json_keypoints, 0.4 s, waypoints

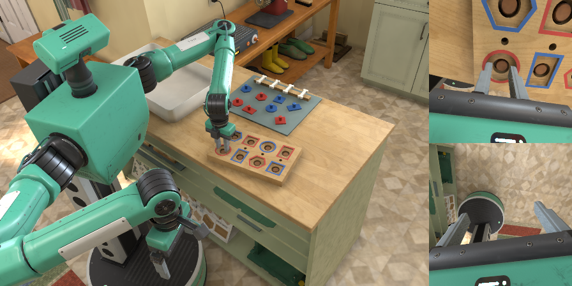R 523 -335 1133, 0 0 -100, 0 -100 0, 110. L 370 260 872, 0 0 -100, 98 -21 0, 28. Base. Camera 850 -691 1882, -35 65 -68, 92 39 -10
{"right": {"points": [523.5, -335.2, 1253.1, 523.4, -270.3, 1133.1, 523.4, -400.3, 1133.2]}, "left": {"points": [370.0, 260.1, 992.2, 393.3, 255.1, 872.2, 346.4, 265.2, 872.2]}, "base": [0.0, 0.0, 0.000]}

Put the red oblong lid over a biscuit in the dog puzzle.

{"right": {"points": [523.1, -334.8, 1253.4, 523.0, -269.9, 1133.3, 523.0, -399.9, 1133.5]}, "left": {"points": [374.0, 401.7, 999.0, 397.5, 396.5, 879.1, 350.4, 406.2, 879.0]}, "base": [0.0, -0.1, 0.000]}
